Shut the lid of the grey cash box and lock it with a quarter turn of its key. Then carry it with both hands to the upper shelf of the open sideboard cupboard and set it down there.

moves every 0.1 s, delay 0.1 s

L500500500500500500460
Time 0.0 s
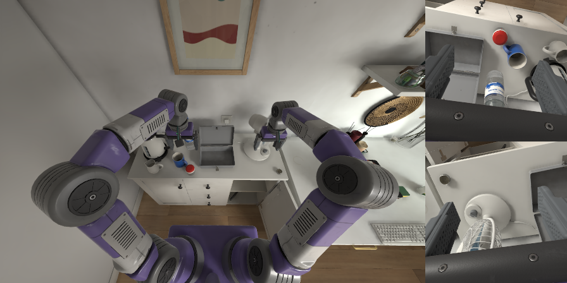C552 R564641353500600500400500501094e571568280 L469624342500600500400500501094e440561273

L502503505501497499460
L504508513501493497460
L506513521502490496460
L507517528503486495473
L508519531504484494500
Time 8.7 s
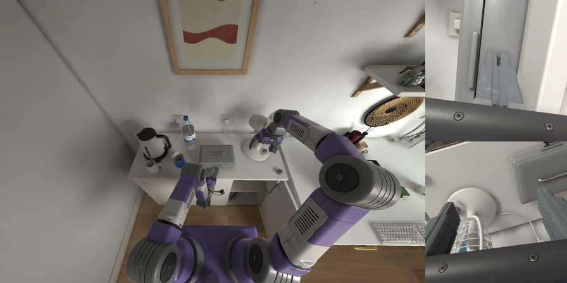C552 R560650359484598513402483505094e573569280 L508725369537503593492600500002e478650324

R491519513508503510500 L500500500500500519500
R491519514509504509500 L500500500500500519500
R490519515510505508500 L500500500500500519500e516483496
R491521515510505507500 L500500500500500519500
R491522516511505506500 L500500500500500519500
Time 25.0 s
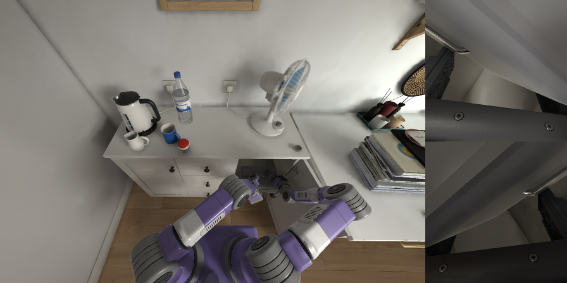C552 R603729363496555583412458524094e612626288 L559729364505556583412541478094e519633298

R483502534502499504500 L513497531
R483502532 L514497529
R483502531 L513497529
R482503530 L513498526
R482506521 L513502517
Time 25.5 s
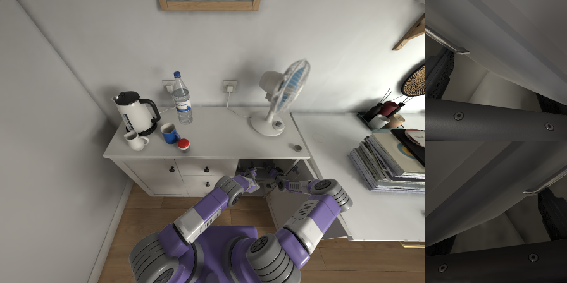C552 R603732380497553584412458523094e608634295 L559732381505554584412542479094e515644302

R482508510 L514505506
R482507504 L514505500
R481505503 L513503499
R481503503
hold
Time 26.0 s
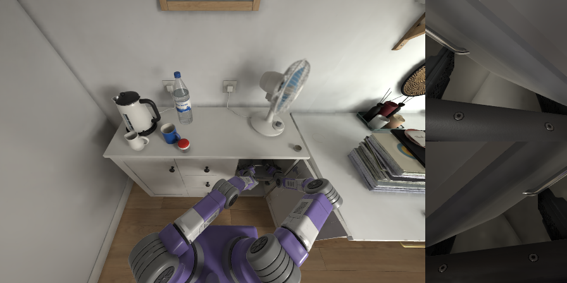C552 R604736385497553585412458523094e606640298 L559736387505553584412541479094e513654303

hold
R486501503500500504500 L508500499500499495500
R491500503500501504500 L504498498500497495500
R498499503500503504500 L499496495500496496500
R505496500500505504500 L496492490501496497500
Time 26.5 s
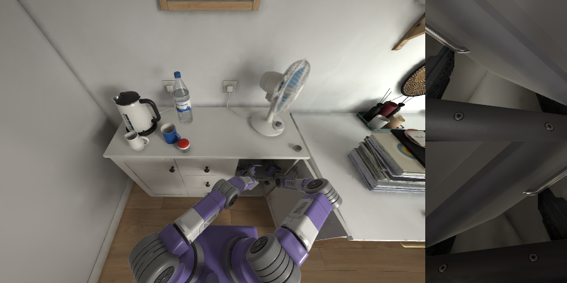C552 R603736386497553584413458524094e606640298 L558735386503554584413543476094e513653303

R506492487 L496488482501497497500
R504488474501503501500 L497487475500498498500
R502487467 L499489468500498500500
R501491463500501500500 L500494463
R500497457 L500500457500499500500e515483484
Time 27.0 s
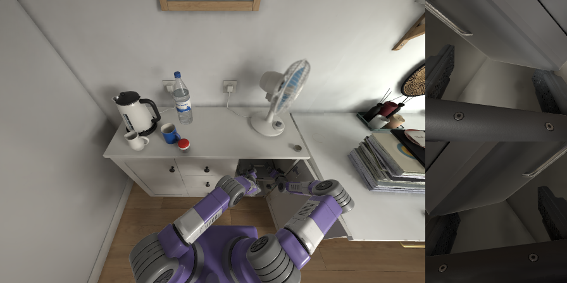C552 R605730375501553585415455528094e609633294 L557730373501553585415545473094e517640301

R499504453 L500505455
R499513457 L500514461
R498520466 L501520471
R498522479 L501522482
R499519489 L501518490
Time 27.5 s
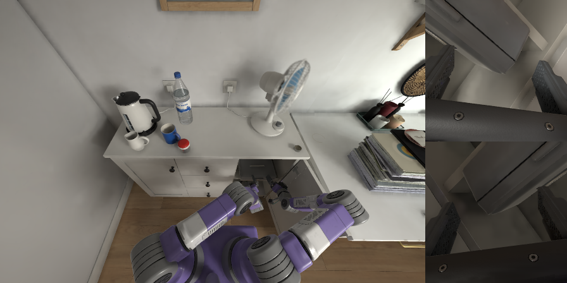C552 R605736353501553585415455529094e615633284 L557736353501553585415545473094e523638293

R499511496 L501511496
hold
L500500500
hold
R500501501 L500500501
R500500506 L500500506
